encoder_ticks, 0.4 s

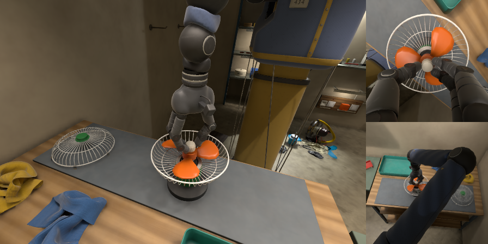R joints 111 33 -139 101 -51 12 -161, 773 -271 186, -2 0 -100, 71 -70 -1, 22, tips 0 -24 177, 15 20 178, -15 20 178. Torso joints 867. Base. Camera 1147 -139 490, -79 -34 -51, -41 91 4
3314,2422,470,3197,1465,2180,213,22,0,-24,177,15,20,178,-15,20,178,867,0,0,2048

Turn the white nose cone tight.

3285,2445,525,3191,1415,2162,433,5,0,-5,169,15,10,174,-15,9,173,866,0,0,2048
